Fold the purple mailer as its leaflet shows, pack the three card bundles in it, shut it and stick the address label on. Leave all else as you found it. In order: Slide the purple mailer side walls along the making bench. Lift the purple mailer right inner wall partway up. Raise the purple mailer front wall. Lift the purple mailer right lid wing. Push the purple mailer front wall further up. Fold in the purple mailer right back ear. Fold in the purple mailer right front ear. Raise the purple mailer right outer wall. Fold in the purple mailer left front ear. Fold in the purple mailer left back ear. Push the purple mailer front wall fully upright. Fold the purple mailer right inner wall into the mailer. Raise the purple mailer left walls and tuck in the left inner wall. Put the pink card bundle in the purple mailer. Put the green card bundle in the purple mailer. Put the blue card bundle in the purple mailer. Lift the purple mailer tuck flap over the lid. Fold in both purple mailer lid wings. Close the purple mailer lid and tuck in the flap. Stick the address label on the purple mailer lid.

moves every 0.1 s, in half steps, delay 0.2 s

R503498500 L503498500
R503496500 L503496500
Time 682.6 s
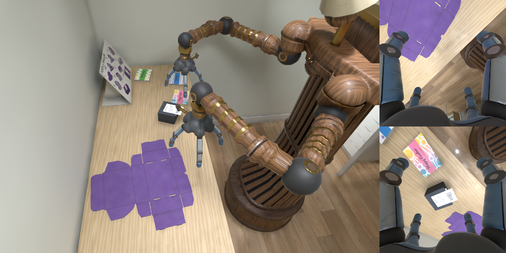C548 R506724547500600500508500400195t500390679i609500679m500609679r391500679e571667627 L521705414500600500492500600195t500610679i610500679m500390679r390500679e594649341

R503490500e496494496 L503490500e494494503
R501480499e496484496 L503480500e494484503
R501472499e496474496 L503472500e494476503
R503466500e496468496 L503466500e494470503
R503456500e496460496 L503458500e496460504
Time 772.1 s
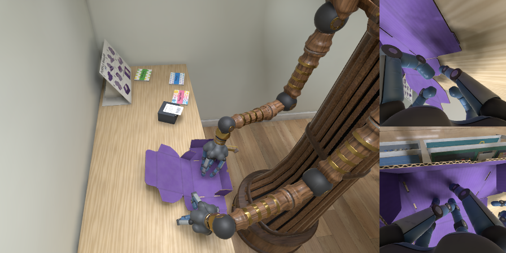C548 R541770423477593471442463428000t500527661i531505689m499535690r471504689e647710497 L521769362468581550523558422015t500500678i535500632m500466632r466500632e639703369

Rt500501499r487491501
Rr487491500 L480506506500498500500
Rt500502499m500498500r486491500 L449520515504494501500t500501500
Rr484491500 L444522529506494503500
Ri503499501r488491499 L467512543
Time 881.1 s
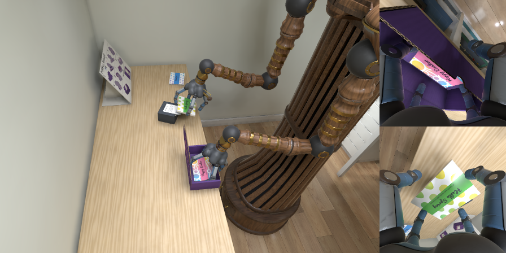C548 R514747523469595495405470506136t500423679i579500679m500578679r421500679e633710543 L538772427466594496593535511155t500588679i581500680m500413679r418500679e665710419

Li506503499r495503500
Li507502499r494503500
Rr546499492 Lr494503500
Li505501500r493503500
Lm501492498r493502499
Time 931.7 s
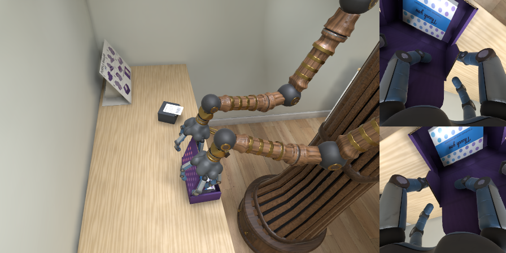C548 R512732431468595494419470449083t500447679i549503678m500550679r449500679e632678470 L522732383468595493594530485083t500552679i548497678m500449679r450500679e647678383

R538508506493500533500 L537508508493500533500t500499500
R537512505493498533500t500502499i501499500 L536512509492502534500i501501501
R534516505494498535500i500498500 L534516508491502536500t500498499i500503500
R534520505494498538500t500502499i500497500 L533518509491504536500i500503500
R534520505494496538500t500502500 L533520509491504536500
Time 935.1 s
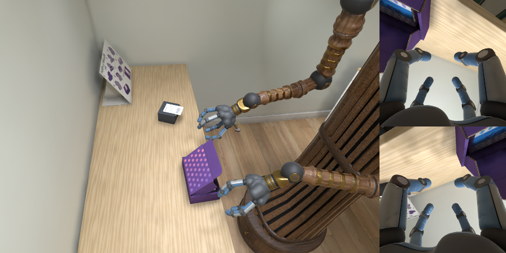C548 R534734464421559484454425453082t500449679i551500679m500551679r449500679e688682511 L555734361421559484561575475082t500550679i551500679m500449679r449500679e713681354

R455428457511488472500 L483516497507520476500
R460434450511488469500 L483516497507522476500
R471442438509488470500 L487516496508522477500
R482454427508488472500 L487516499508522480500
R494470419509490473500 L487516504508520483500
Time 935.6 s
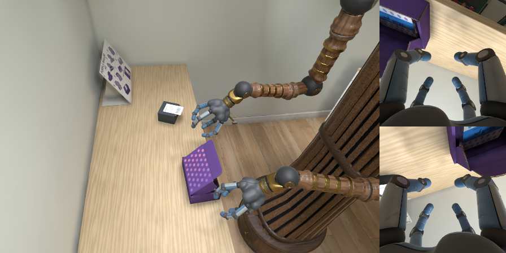C548 R526721456435574483444439444082t500449679i551500679m500551679r449500679e670686498 L552738360430572497569566468082t500550679i551500679m500449679r449500679e705683353

R501482415512488476500 L487516507510520487500
R506490411514486477500 L486516512510518496500
R507494409514486477500 L483518514511518503500
R508494411515486479500 L485520519514516508500
R511494411515484479500 L486522523516516512500
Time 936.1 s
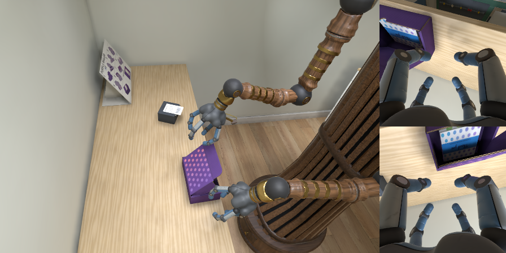C548 R524715433457589485439459432082t500449679i551500679m500551679r449500679e649683478 L548744362442579516570560460082t500550679i551500679m500449679r449500679e694685357

R516494412517484480500 L485522527516516518500
R521498420517486483500e458468431 L483520529516514521500
R530510446511490489500 L485522530517514522500t500501500
R534520474506494494500 L486520529517512522500
R523516494 L493510518512508514500
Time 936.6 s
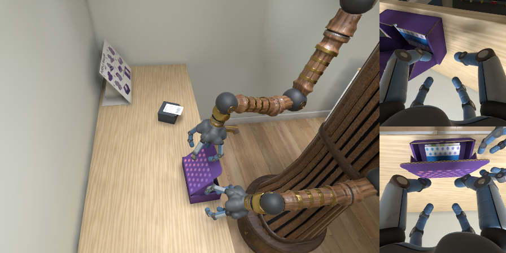C548 R528715409476597494444482419082t500449679i551500679m500551679r449500679e634676459 L543750369436568537555573460082t500550679i551500679m500449679r449500679e690685360

L499502510
hold
hold
R501498501 L503498500
hold
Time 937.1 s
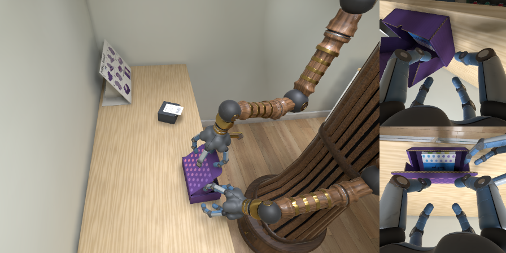C548 R533718405479598496446485417082t500449679i551500679m500551679r449500679e635676458 L540753374433557547544582463083t500551679i551500679m500449679r449500679e687686362

hold
R503498506
hold
hold
hold
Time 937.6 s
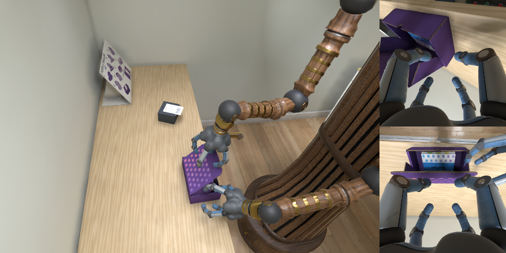C548 R533718405479598496446485417082t500449679i551500679m500551679r449500679e635676458 L540753373433557547544582463083t500551679i551500679m500449679r449500679e687686361

L501510501
R503500503 L501520501
R516510504 L501520501
R530520507499502501500 L503516503
R534524508499502504500 L503508503
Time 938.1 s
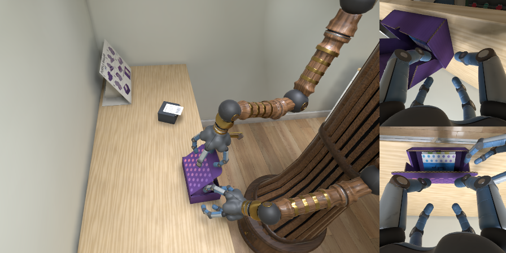C548 R533718405479598496446485417082t500449679i551500679m500551679r449500679e635676458 L540755373433557547544582463083t500551679i551500679m500449679r449500679e686686362

R533526509499500504500 L503506503
R530526507499500504500 L500506503i501504501
R527526507499500504500 L500504503i501505501
R523526505 Li501506501
R520526505 Li502507501
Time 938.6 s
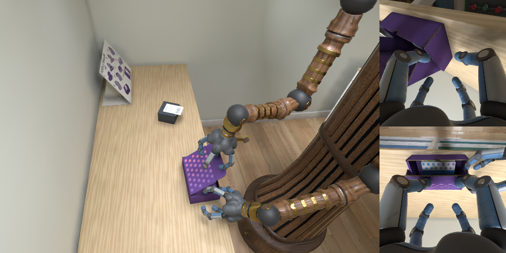C548 R541725407476597496445483418081t500450679i551500679m500551679r449500679e643680465 L541758373433557547544582464083t500551679i550496678m500449679r449500679e685686363

R517532505t500497501
R513534504t500496501 Li502508501
R509536503
R501536501t500495501 Li502509501
R496532501t500495502i503498501
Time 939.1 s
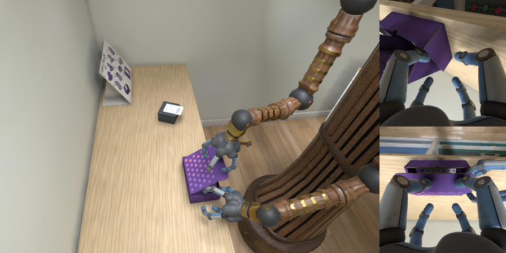C548 R545732407475597495446482418079t500452678i549501678m500551679r449500679e647682469 L541757373433557547545582464083t500551679i550497678m500449679r449500679e685686363

R490530502 Li502509501
R486526500i504497502 Li502510501
R483522500t500502499i505497502
R483516500 Li502510502
R484512499i503500501 Li503511502
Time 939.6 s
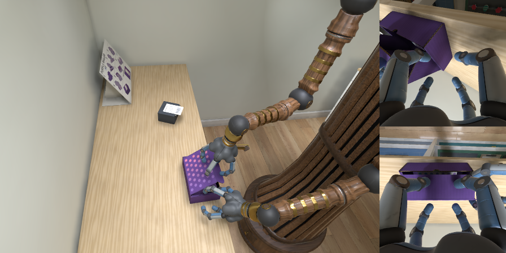C548 R543739407476597495446482418085t500446680i549500678m500551679r449500679e646681468 L541757373433557547545582464083t500551679i550498678m500449679r449500679e684686363

R486508500t500501500i501501501
R487504499i500502500 Li503511501
Rt500502500i499503500 Li503512501
R496498501500500503500 L503506503
Ri498504500 L510506504i504512500
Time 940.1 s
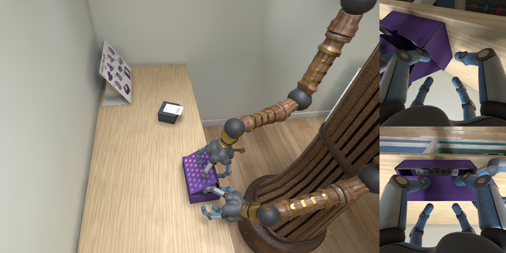C548 R539742406476597495445483418083t500448679i553497680m500551679r449500679e644680466 L541757373433557547545582465083t500551679i550498679m500449679r449500679e685686363

L517506505
Ri497504499 L521506507i505513500
R499500501500500500500 L524504507
R497504500500500494500i496504499 L526502505i507513501e524496476
R497508500503500489500 L521502504i507513501
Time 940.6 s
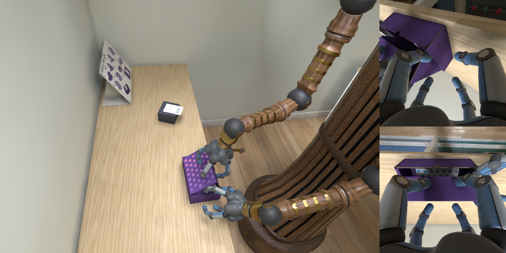C548 R539742406475597496446482418082t500449679i553499680m500551679r449500679e644681466 L542757374432557547545582465083t500551679i548499678m500449679r449500679e688686361

R500516500 L516506504i507512501
R506524503499502501500 L509506503
R510526504497502511500i497503499 Li507512501
R513524504496500516500t500501499i496503499 Li508512501
R510522504496500516500r501498500
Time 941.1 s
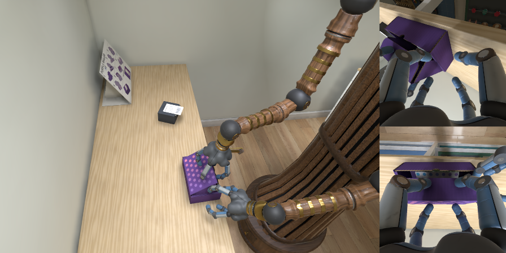C548 R539746406480598496445486418083t500449679i552500679m499551679r449501679e642680465 L546757374432557547545582465083t500551679i549500679m500449679r449500679e692685357

R507518504497500514500m502499500 Li508511501
R506516503497500511500 Li508511501
R506514503497500509500i496502499m502498499 L504504501i508511501
Rt500505499i492501498m502492498r507499499 L504498501i508511501
Ri491500498r508499498 L504490501
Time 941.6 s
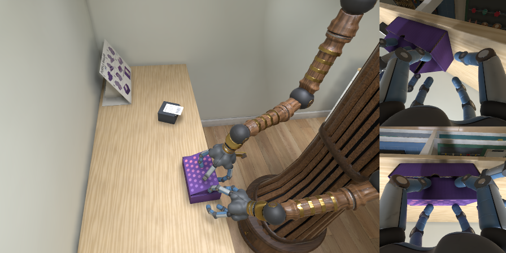C548 R542750407467594494447476418083t500449678i552500679m499552679r448501679e650683472 L546757374432557547545582465083t500551679i550500679m500449679r449500679e692685357

Rm501492498 L504486501
Rt500505499 L507486498
Ri493502498 L517488480i502506500
R501502501500500497500m501494499r506498499 L530490457i500499500
R503502503504502484500t500503499i496502499m501496499r504498499 L539488440i495491500
